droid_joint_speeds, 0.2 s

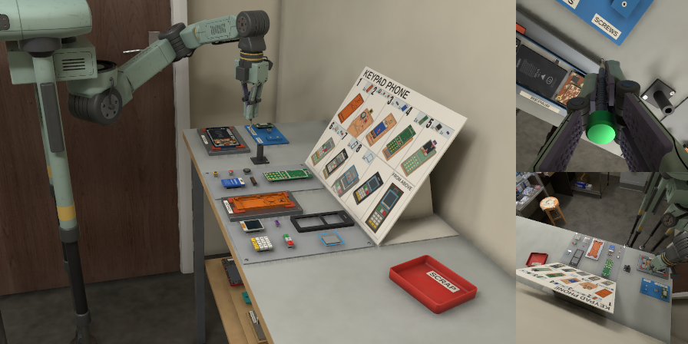R joints -36 108 69 107 66 104 -102, 627 -157 954, -1 0 -100, 42 -91 0, 6. Torso joints 557. Base. Camera 32 -1436 1420, 40 81 -42, 90 -43 3

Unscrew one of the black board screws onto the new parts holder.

[0.12, -0.02, 0.14, -0.41, 0.15, 0.05, 2.38, 1.00, 0.000, 0.000, 0.000, 0.00]
